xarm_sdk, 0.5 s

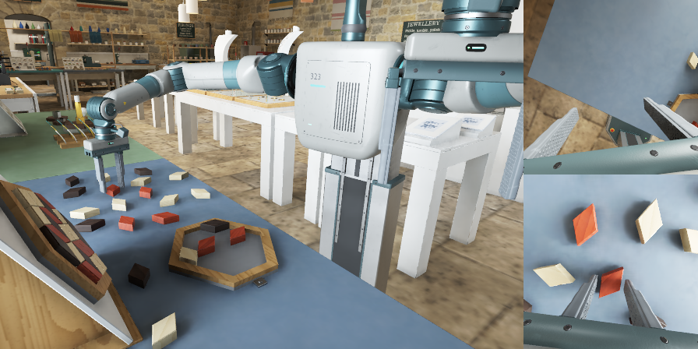R 467 -614 26, 0 0 -100, 100 7 0, 53. L 506 379 316, 0 0 -100, 40 -92 0, 128. Base. Camera 956 476 458, -71 -62 -33, -66 75 2
right.set_servo_cartesian([467.1, -614.4, 25.7, 180.0, 0.0, 93.9])
right.set_gripper_position(349)
left.set_servo_cartesian([506.3, 378.9, 316.0, -180.0, 0.1, 23.7])
left.set_gripper_position(850)
base.move(0.0, 0.0, 0.0)

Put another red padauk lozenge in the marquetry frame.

right.set_servo_cartesian([466.8, -613.4, 37.3, 180.1, -0.1, 93.9])
right.set_gripper_position(230)
left.set_servo_cartesian([506.5, 378.8, 316.0, -180.0, 0.1, 23.7])
